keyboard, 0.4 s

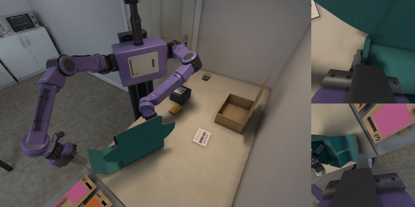R -370 631 314, 46 88 10, -78 46 -44, 0. L -17 700 471, 28 88 -37, -87 7 -49, 16. Base. Camera 725, -4 68 74, 100 6 0

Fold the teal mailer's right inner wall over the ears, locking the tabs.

R> d12 f43 w7 i4 q1 l3 L> x4
